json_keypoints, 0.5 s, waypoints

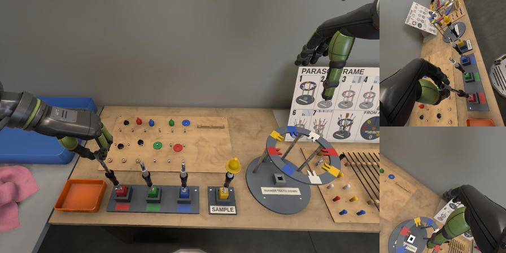R 422 -252 412, 0 0 -100, 100 0 0, 96, tips 15 -12 123, 21 106 124, 4 106 125, -13 107 122, -28 104 102. L 332 217 260, 0 0 -100, -32 95 0, 5, tips 15 -36 125, 24 -57 125, 6 -55 126, -10 -43 56, -22 -42 51. Base. Head 0 49. Camera 100 0 622, 66 0 -75, 0 -100 0
{"right": {"points": [422.7, -252.1, 532.1, 364.5, -252.0, 412.2, 480.5, -252.1, 412.0], "thumb": [14.9, -12.0, 123.1], "index": [21.1, 105.6, 124.2], "middle": [3.9, 106.3, 125.3], "ring": [-12.6, 106.7, 121.6], "little": [-28.2, 104.4, 102.2]}, "left": {"points": [332.7, 217.1, 379.7, 328.4, 228.8, 259.7, 336.4, 205.1, 259.7], "thumb": [14.9, -36.3, 124.8], "index": [24.4, -57.2, 125.5], "middle": [6.0, -55.3, 125.5], "ring": [-10.4, -43.3, 55.7], "little": [-22.0, -41.8, 51.0]}, "base": [0.0, 0.0, 0.000], "head": [-0.001, 0.850]}

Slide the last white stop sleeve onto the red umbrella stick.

{"right": {"points": [423.2, -252.1, 531.9, 364.9, -252.0, 412.0, 480.9, -252.1, 411.8]}, "left": {"points": [332.1, 217.1, 368.1, 328.5, 226.4, 248.1, 334.9, 207.5, 248.1], "thumb": [16.1, -45.9, 121.8], "index": [22.7, -50.9, 123.7], "middle": [5.9, -52.1, 124.2], "ring": [-10.6, -43.0, 55.7], "little": [-21.6, -41.6, 51.3]}}
